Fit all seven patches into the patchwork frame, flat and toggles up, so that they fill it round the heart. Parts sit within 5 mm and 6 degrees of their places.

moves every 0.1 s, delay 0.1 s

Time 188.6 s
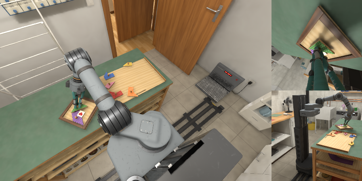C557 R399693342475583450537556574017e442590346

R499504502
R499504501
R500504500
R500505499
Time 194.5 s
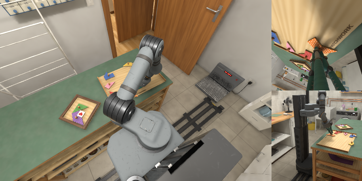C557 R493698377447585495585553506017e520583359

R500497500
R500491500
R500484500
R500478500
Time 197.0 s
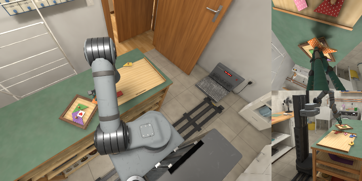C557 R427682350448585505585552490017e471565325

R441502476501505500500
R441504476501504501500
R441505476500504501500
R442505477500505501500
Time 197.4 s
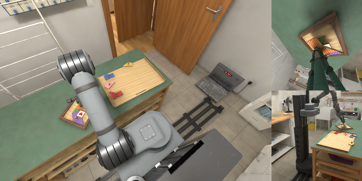C557 R402684339449585508584552485017e454568312

R448506479501504500500
R457506482501503501500
R472505490501502501500
R487507496
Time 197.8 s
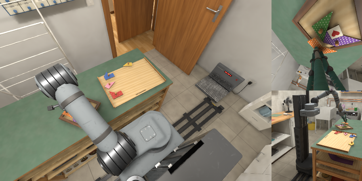C557 R384687332449585511583552481017e443573303

R496511500500501501500
R499515501
R500513501
R500508500
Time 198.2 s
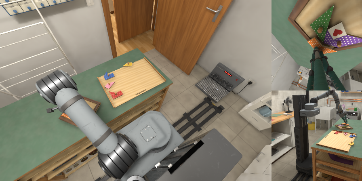C557 R383692331449585511583552480017e442579303

R500503501
hold
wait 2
R499501499
R499503499
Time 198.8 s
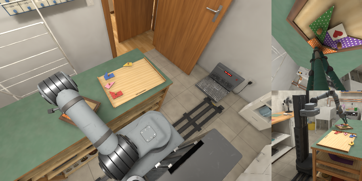C557 R383693331449585512583553480017e441580303

R499504499
R500504500
R500504500
R500504500
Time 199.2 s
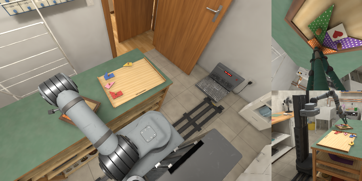C557 R382695331449585512583553480017e441581303

R501504500
R501503499
R500502499
hold
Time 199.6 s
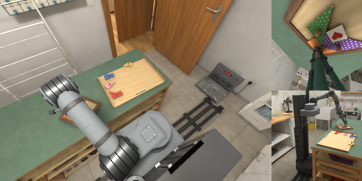C557 R382696331449585512583553480017e441583303

R500501500
hold
hold
R500500500
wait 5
R500500501500499500512
hold
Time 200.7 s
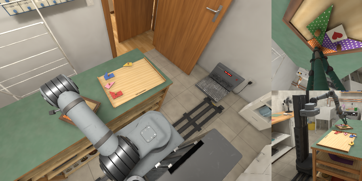C557 R383696331449585511583553481017e441583303

R500500500
hold
hold
hold
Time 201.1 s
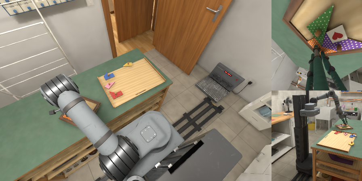C557 R383696331449585511583553481029e441583303

R500497500
R500492500
R501486501500501500500
R503482503
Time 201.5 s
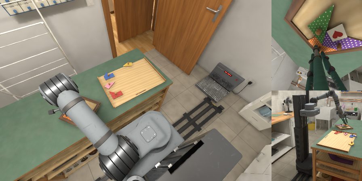C557 R383693331449585512583553480029e442580303

R510482511500503500500
R521487522500507500500
R533491533500511500500
R541492541500514500500
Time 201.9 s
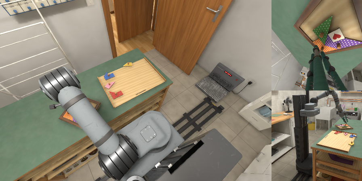C557 R391687340450585517580553473029e448574305

R545493546500515500500
R547496547500516500500
R547498548501516500500
R547499548501516500500
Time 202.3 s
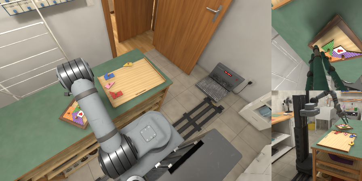C557 R411685359455584528571554455029e459572313

R547501548501516499500
R547503548501516499500
R547505547501516499500
R547507546501516500500
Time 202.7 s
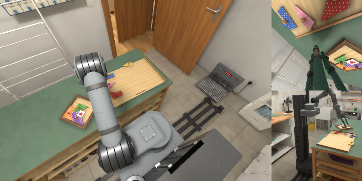C557 R431686380463584539559554440029e468574322

R542507542501514500500
R534507534500512499500
R522506523500508499500
R510504511
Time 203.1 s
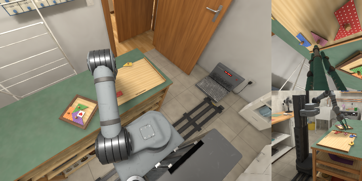C557 R446689395471585544548553430029e473578331

R502503503501501500500
R500503500
R500502500
hold
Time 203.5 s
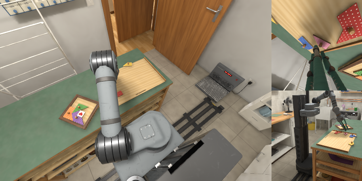C557 R447690396471584545547554430029e474579331

hold
hold
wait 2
R499501499
hold
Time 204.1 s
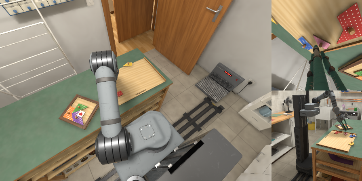C557 R447690396471584545547554430029e474579331

hold
hold
R501502500
R501505500500500501500
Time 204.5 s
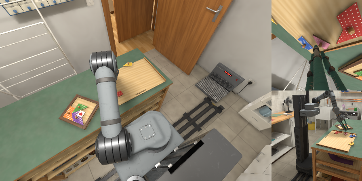C557 R447691395471584545547554430029e474580331

R500511500e500507507
R500516500
R501516500
R500510500500499500484
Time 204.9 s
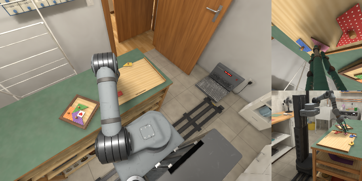C557 R447697395470584545547554430029e474584333

R500505500
hold
hold
hold
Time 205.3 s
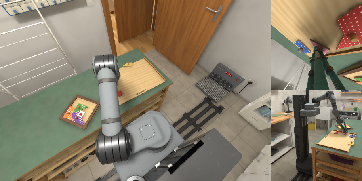C557 R447698395470584545548554431017e474586333

hold
hold
R500499500500500500506
R500497500
R500491500
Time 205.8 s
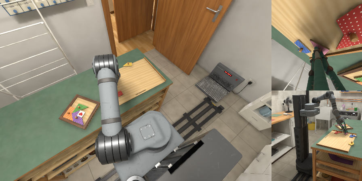C557 R447698395470584545548554431017e474585333

R500485500
R500479500
R500476500
R500480500
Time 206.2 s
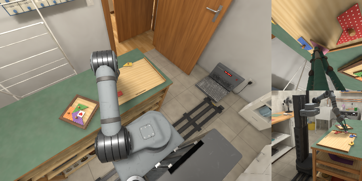C557 R447689395470584545548554431017e474577332

R500487500
R500494500
hold
hold
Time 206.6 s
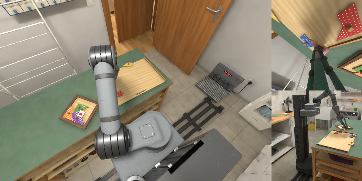C557 R447686395470584545548554431017e474574332

hold
R499500499500499500500
R497498497499496500500
R491496491498488499500
R485494484497481498500
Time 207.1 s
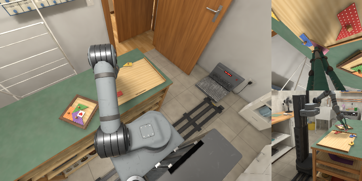C557 R445685393467585542554553434017e474572334

R481494479497475497500
R478493475497471497500
R475494473497468497500
R473496471497466497500
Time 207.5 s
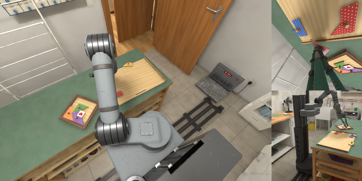C557 R436682383459588524578548460017e472566339

R473498469498464498500
R472499468498463499500
R471501467499462501500
R471504467499462502500
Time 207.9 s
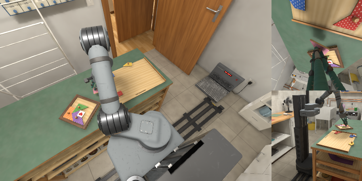C557 R424681370455589498589545505017e466565344

R471507468499463504500
R472509468498464505500
R474509471497467505500
R478509476497472504500
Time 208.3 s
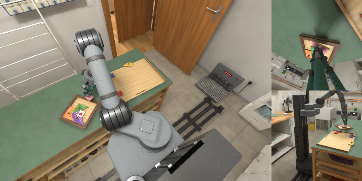C557 R413685357458586472572550548017e457572349

R486509484498482503500
R493509492499491502500
R498511497
R499515500
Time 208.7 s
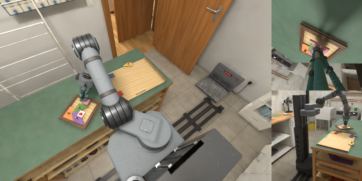C557 R409689352462585463560553559017e453578352

R500513500
R500508500500500500500
R500503500
hold
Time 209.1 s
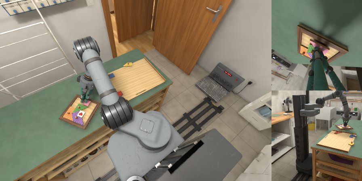C557 R409693352462584462560554559017e452581353

hold
hold
R501501501
R502503501499500501500
R502504501499500502500
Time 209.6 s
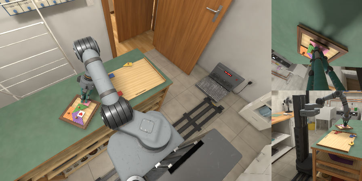C557 R409694353461584462560554559017e452582354

R501504501
R500503500
R500504500
R500505500
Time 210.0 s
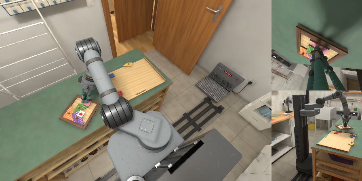C557 R409695353460583462559555559017e453584355

R500504500
R500502501
R500502500
R500502500
